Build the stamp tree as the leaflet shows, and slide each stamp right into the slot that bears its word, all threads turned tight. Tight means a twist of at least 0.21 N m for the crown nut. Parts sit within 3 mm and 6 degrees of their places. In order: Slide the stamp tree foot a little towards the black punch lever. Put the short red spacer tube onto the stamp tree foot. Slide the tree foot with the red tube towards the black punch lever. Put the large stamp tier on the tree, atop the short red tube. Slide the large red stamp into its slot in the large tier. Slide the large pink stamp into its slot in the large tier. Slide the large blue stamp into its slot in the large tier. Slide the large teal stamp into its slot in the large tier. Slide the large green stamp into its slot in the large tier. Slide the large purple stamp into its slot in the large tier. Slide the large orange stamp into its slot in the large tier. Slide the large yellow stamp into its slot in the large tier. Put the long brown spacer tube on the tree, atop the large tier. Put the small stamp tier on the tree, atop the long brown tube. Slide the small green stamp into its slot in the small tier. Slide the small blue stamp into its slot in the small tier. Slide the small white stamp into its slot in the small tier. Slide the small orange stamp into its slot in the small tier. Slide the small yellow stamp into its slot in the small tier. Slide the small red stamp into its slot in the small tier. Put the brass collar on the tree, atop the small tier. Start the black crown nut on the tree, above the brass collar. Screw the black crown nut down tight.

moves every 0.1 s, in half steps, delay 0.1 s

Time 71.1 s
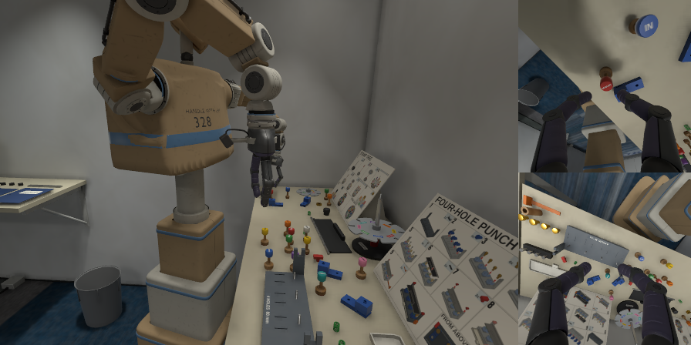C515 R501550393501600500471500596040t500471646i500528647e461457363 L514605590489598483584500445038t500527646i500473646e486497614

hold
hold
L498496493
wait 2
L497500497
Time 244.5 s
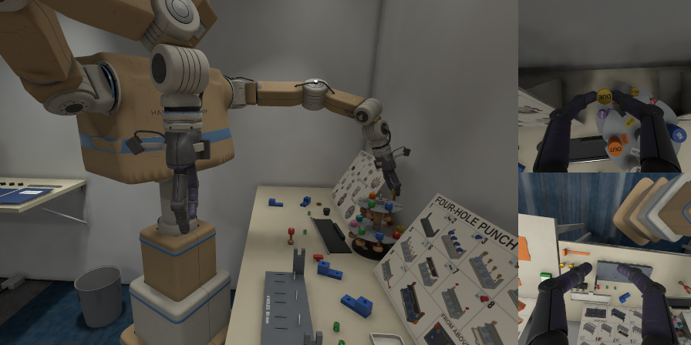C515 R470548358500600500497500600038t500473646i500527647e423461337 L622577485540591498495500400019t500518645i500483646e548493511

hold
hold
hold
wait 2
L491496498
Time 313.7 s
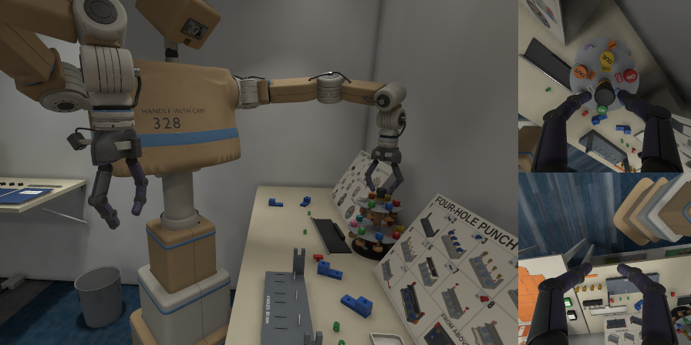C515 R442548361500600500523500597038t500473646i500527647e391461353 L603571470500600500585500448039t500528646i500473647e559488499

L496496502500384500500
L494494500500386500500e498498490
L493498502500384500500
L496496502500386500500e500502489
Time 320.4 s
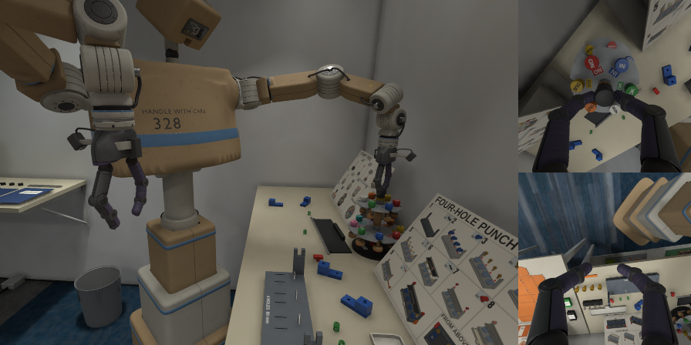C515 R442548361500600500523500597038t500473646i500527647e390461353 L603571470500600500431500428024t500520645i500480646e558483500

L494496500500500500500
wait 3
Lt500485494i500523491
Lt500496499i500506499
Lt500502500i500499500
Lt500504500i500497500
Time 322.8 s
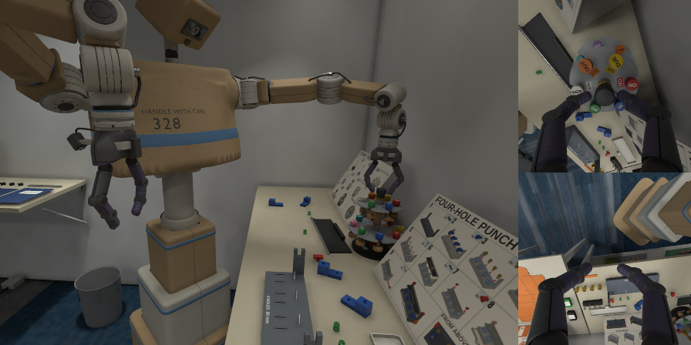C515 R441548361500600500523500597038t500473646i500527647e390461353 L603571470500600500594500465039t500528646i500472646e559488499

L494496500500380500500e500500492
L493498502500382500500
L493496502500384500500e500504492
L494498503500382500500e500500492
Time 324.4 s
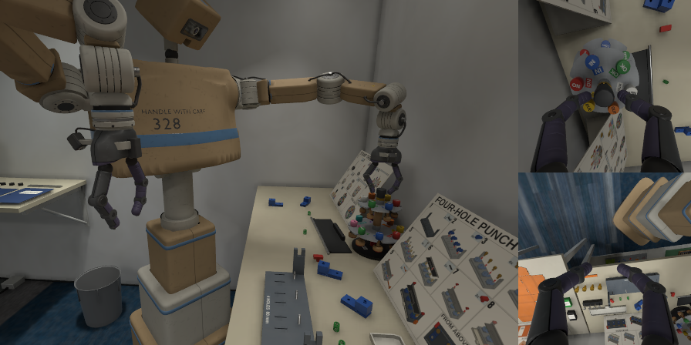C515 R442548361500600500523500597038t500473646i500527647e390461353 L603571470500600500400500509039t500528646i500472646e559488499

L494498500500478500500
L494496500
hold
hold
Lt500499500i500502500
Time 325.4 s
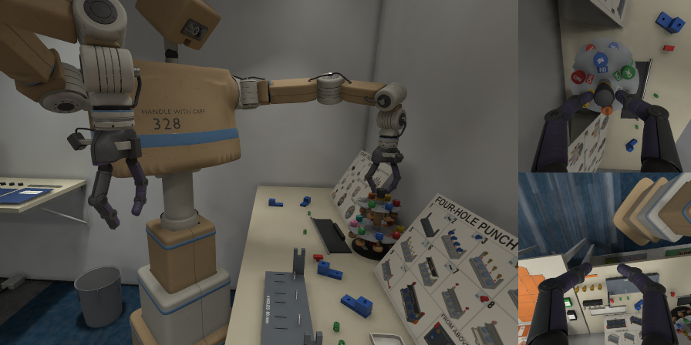C515 R442548361500600500523500597038t500473646i500527647e390461353 L603571470500600500400500491030t500523645i500476646e559488499

Lt500496500i500499500
Lt500495498i500509497
Lt500486495i500522492
Lt500479490i500534484
L496496502500502500500t500479490
L494496500500536500500t500478490i500533484
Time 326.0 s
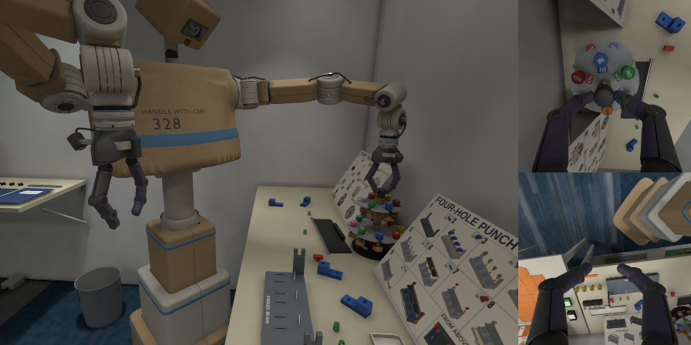C515 R442548361500600500523500597038t500473646i500527647e390461353 L603571470500600500400500491024t500520645i500479646e559488499

L494496500500582497500
L494496500500604497500
L496496502500606500500
L496496502500598500500
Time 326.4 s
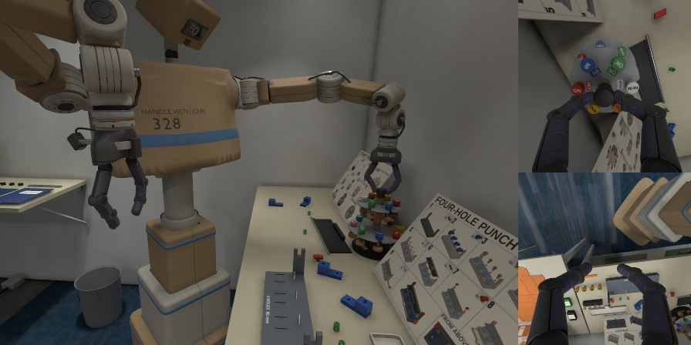C515 R441548361500600500523500597038t500473646i500527647e390461353 L603571470501600500412501547024t500520645i500479646e559487500

L494496500500586500500
L496496499500576500500
L496496499500566500500
L496496499501558499500
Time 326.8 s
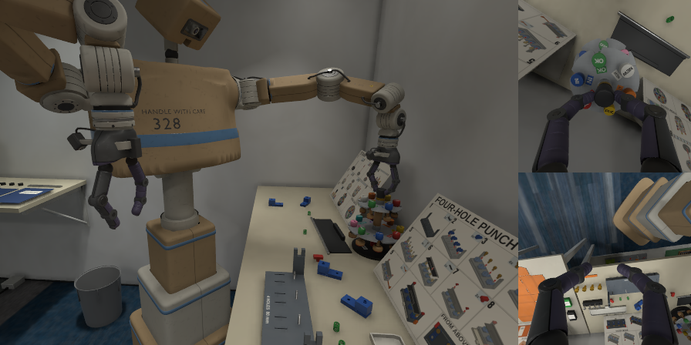C515 R442548361500600500523500597038t500473646i500527647e390461353 L603571470500600500460500591024t500520645i500480646e558485499

L496496499501554499500
L496496499500548500500
L496496499500542500500
L496496499499536499500e500508494
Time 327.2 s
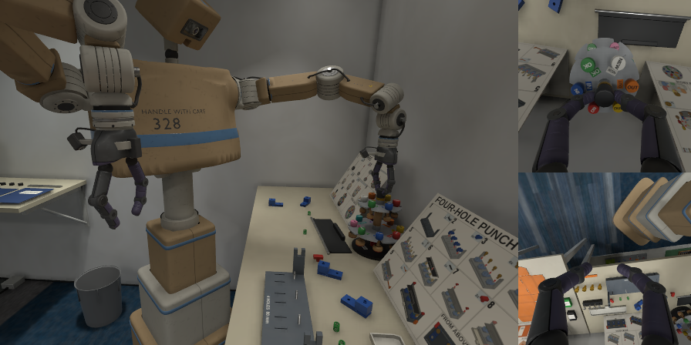C515 R442548361500600500523500597038t500473646i500527647e390461353 L603571471500600500491500600024t500520645i500480646e558484499

L496496499499536499500
L496496499500536500500
L496496499500536500500
L496496499500534500500
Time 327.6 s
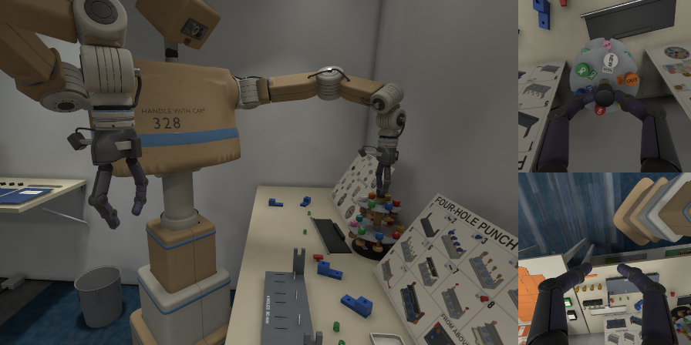C515 R442548361500600500523500597038t500473646i500527647e391461353 L603571471500600500518500598024t500520645i500480646e558484499

L496496499500534500500e501510493
L496496499500536500500
L496496499500536500500
L496496499499534499500
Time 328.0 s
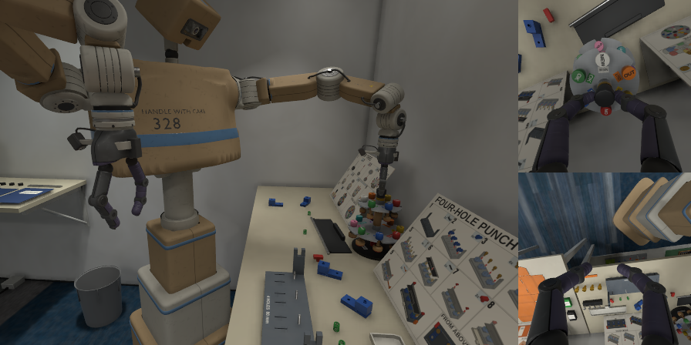C515 R442548361500600500523500597038t500473646i500527647e391461353 L603571471500600500542500591024t500520645i500480646e558484499

L496496499499534499500
L496496499500536500500
L494496497500536500500
L494496497500536500500e501510493
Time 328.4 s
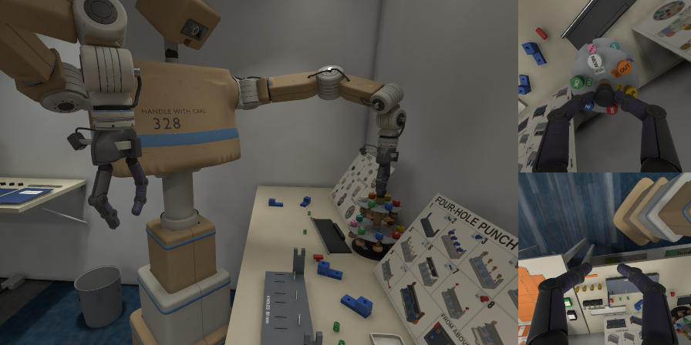C515 R442548361500600500523500597038t500473646i500527647e390461353 L603571471500600500564500577024t500520645i500480646e558484499

L496496499500534500500
L494496497500534500500
L494496497499536499500
L494496497499536499500
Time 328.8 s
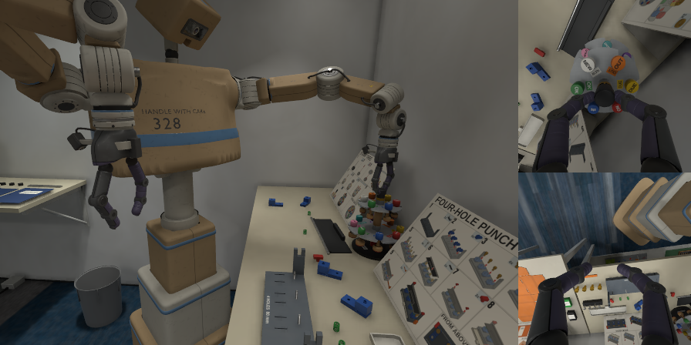C515 R442548361500600500523500597038t500473646i500527647e390461353 L603571471500600500581500558024t500521645i500480646e558484499

L494496497500538500500e501508493
L494496497500536500500
L494496497500536500500
L494496497500530500500
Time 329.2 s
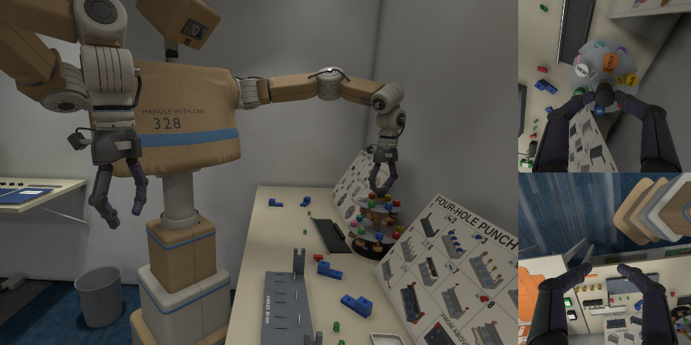C515 R442548361500600500523500597038t500473646i500527647e390461353 L603571471500600500594500535024t500520645i500480646e558484499

L494496497500520500500
L494496497500514500500
L494496497500512500500
L494496497499512499500
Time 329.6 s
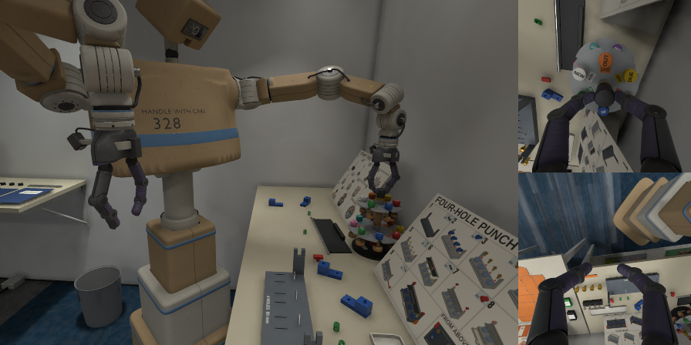C515 R442548361500600500523500597038t500473646i500527647e390461353 L603571471500600501598500521024t500520645i500480646e558484499

L494496497499512499500
L494496497500512500500e501508493
L494496497500512500500
L494496497499512501500
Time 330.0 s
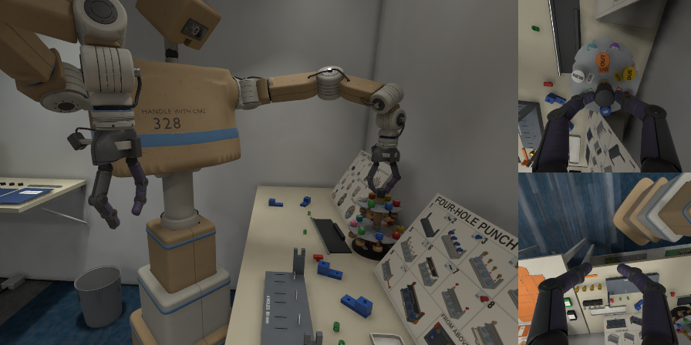C515 R442548361500600500523500597038t500473646i500527647e390461353 L603571471501600500599499512024t500520645i500480646e558484499

L494496497500512500500
L494496497500512500500
L493496499500512500500
L493496499500512500500
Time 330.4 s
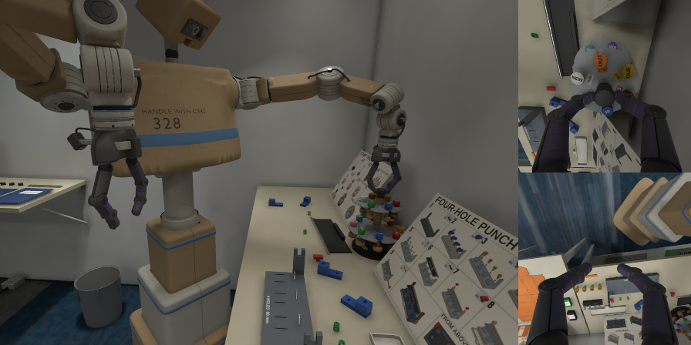C515 R442548361500600500523500597038t500473646i500527647e390461353 L603571471500600500600500504024t500520645i500480646e558484499

L494496497500512500500
L494496497499512499500
L494496500500500500500
L496496502500494500500
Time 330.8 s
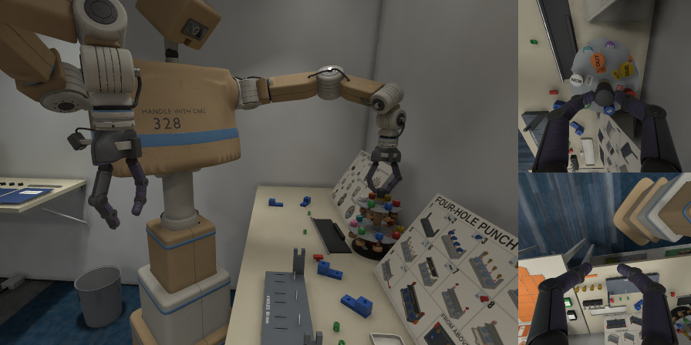C515 R442548361500600500523500597038t500473646i500527647e390461353 L603571471501600500600499496024t500520645i500480646e558483499

hold
hold
hold
L494496500500510500500
L494496500500518500500
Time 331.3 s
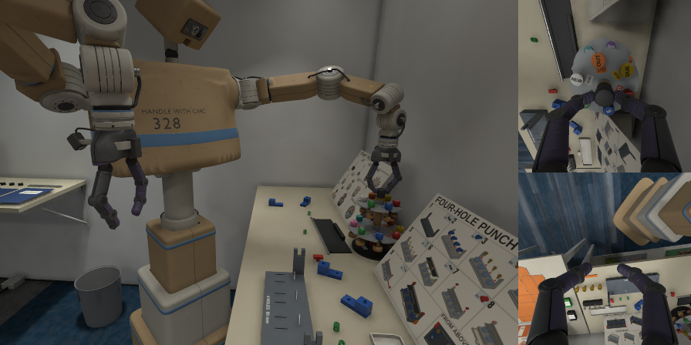C515 R442548361500600500523500597038t500473646i500527647e390461353 L603571471500600500600500499024t500520645i500480646e558484499

L494496500500522500500e498508487
L496496502500520500500
L496496502500512500500
hold
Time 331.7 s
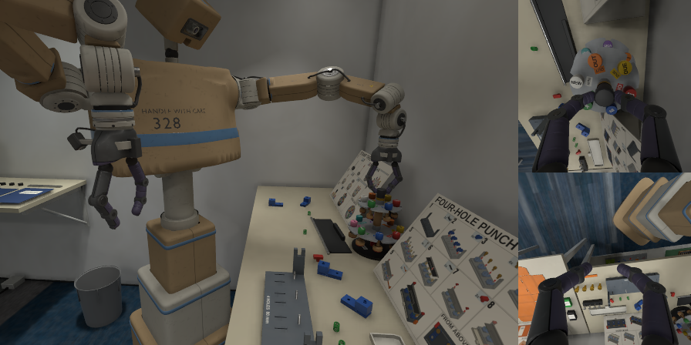C515 R442548361500600500523500597038t500473646i500527647e391461353 L603571470500600500599500486024t500520645i500480646e558484499

hold
hold
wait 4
L494496503500512500500
L494496503500524500500
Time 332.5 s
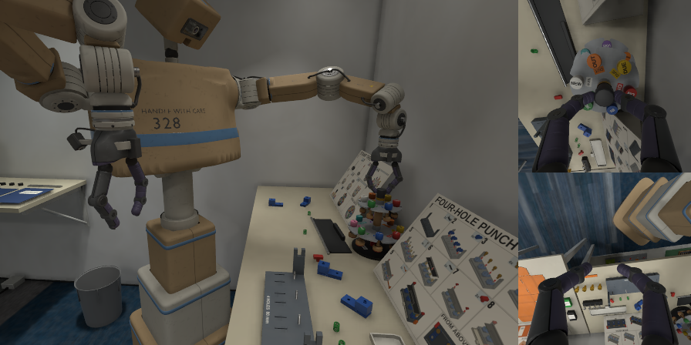C515 R442548361500600500523500597038t500473646i500527647e391461353 L603571470500600500599500485024t500520645i500480646e558484499

L496496502500528500500
L496496502500526500500t500477490i500531485e500510489
L496496502500518500500
hold
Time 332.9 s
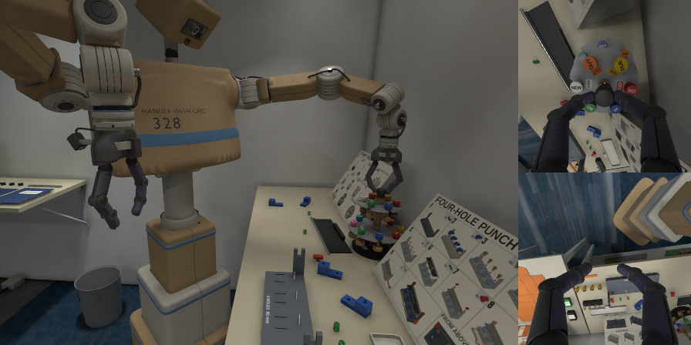C515 R442548361500600500523500597038t500473646i500527647e390461353 L603571471500600500595500468024t500520645i500480646e558484499

hold
Lt500483493i500525490
Lt500494498i500509497
Lt500501500i500499500
Lt500503500i500497500
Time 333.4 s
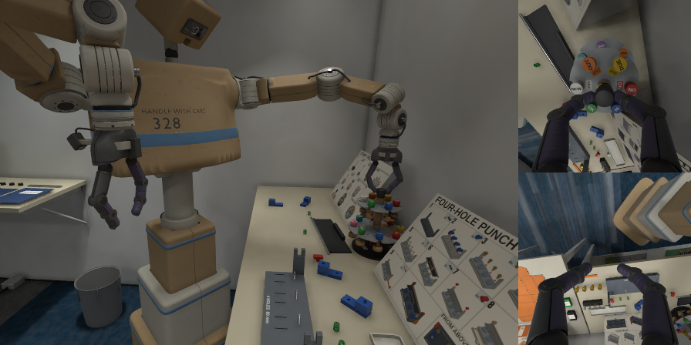C515 R442548361500600500523500597038t500473646i500527647e390461353 L603571471500600500594500466025t500520645i500479646e558485498

Lt500504500i500496500
hold
Lt500502500
Lt500502500i500498500
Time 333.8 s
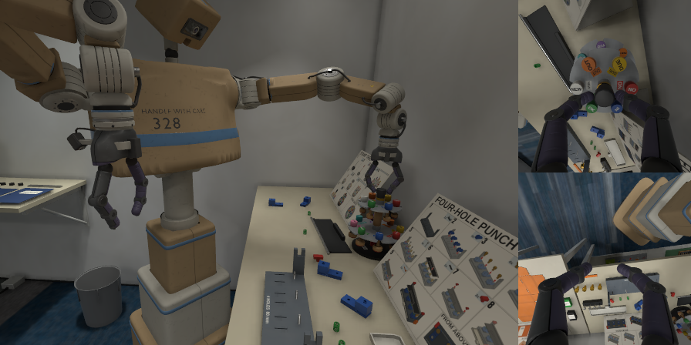C515 R442548361500600500523500597038t500473646i500527647e390461353 L603571471500600500594500465033t500525645i500475646e558485498

Lt500502500
Lt500502501
Li500499501
hold
Li500499500
L494494500
L493482502
L492466500
L477442495501496499500
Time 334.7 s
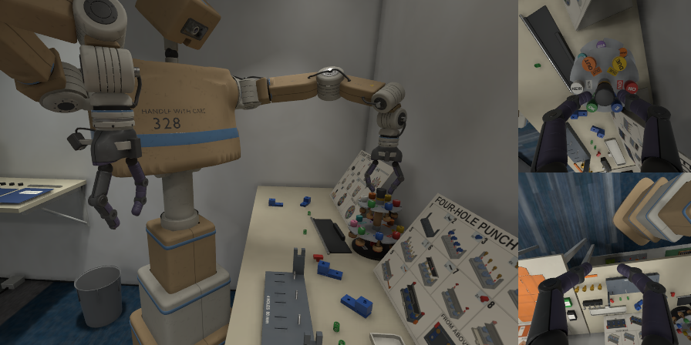C515 R442548361500600500523500597038t500473646i500527647e391461353 L603570471500600500594500465038t500528646i500473646e558484499

L460422488500492500500
L430424476500488500500e491452530
L402440467500482500500e490452529
L387462461500478500500e488458522
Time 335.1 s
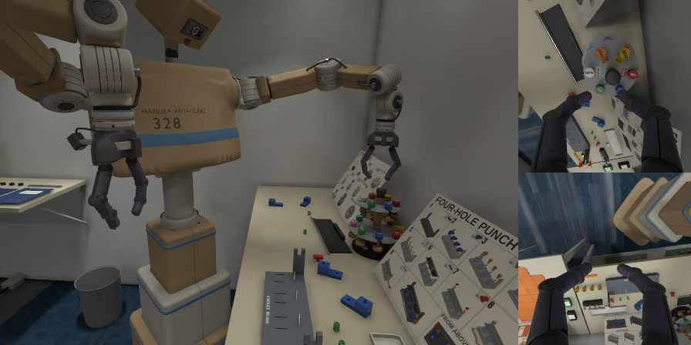C515 R442548361500600500523500597038t500473646i500527647e390461353 L593555467501600500596499472039t500528646i500473646e557473507

L376478457500476503500e487464505
L378488458500476503500e490474491
L376490457500476503500e492482479
L375490456500476503500e487474467
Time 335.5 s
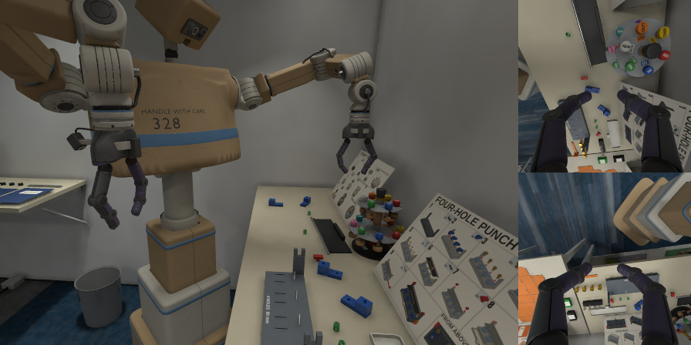C515 R441548361500600500523500597038t500473646i500527647e391461353 L572551459502600500599498486039t500528646i500473646e555467508

L376490457500478503500e484472455
L379490460500478503500e482476448
L392492463499480504500
L417494472499484504500
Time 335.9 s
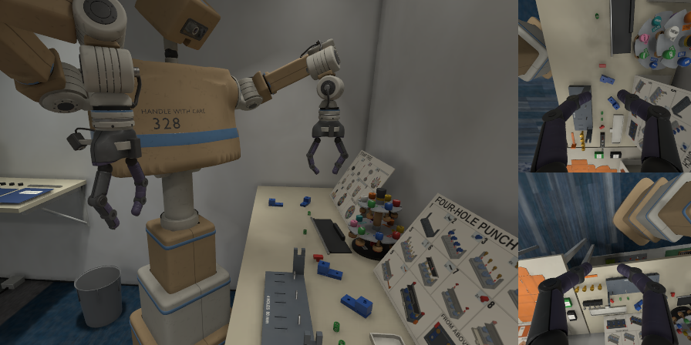C515 R441548361500600500523500597038t500473646i500527647e391461353 L547549450502600500600498503039t500528646i500473646e552462501

L441496481500488503500
L470496491
L487498499
hold
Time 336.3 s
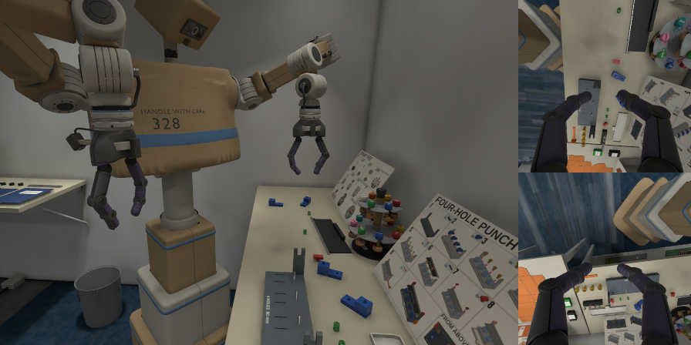C515 R441549361500600500523500597038t500473646i500527647e391461353 L534549445501600501599499512039t500528646i500473646e549460494

hold
hold
hold
L499498501
L501498501
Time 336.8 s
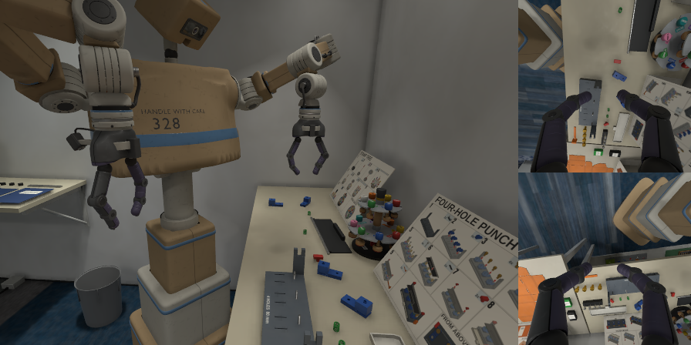C515 R441548361500600500523500597038t500473646i500527647e391461353 L534549445501600500599499512039t500528646i500473646e549461494

hold
hold
hold
hold
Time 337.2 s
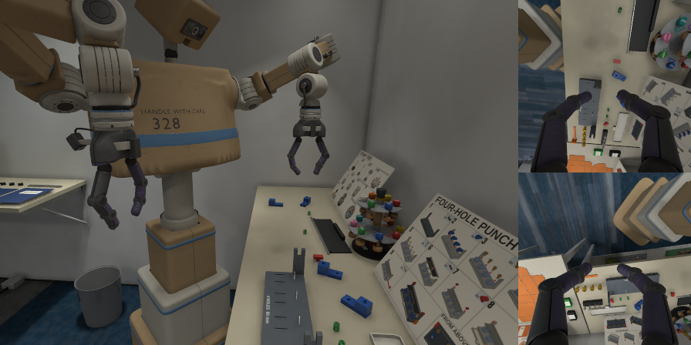C515 R441548361500600500523500597038t500473646i500527647e391461353 L535549445501600500599499512039t500528646i500473646e549461494

hold
hold
hold
hold
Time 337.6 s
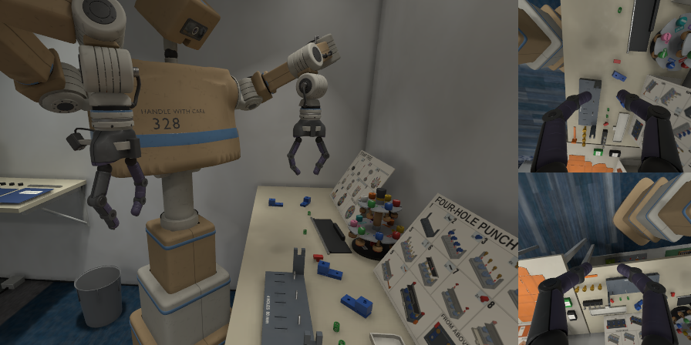C515 R441548361500600500523500597038t500473646i500527647e391461353 L535549445501600500599499512039t500528646i500473646e549461494

hold
hold
hold
hold
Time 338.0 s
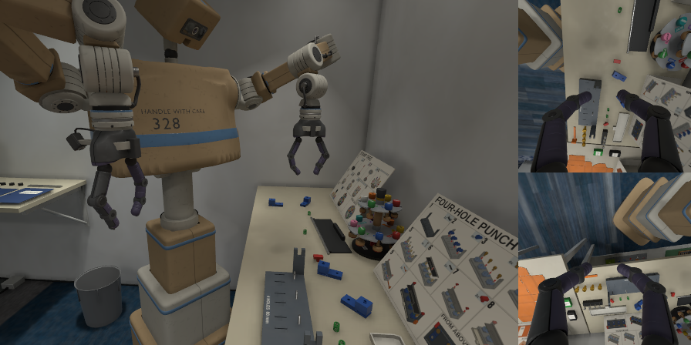C515 R441548361500600500523500597038t500473646i500527647e391461353 L535549445501600500599499512039t500528646i500473646e549461494

done
